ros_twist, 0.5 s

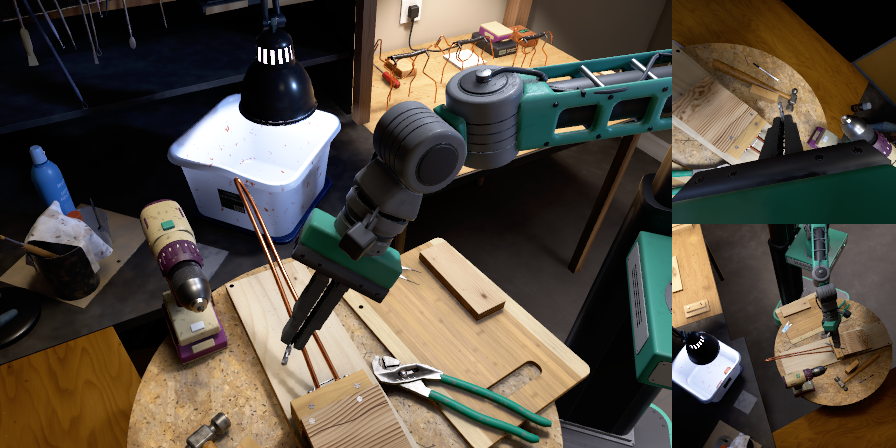R 431 -582 190, 39 -38 -84, 9 -89 45, 5. Camera 799 -422 726, -71 -22 -67, -31 95 1

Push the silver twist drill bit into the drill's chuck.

twist: {linear: {x: 0.090, y: -0.077, z: 0.017}, angular: {x: -0.78, y: -0.37, z: 0.90}}
gripper: {position: 0.000}
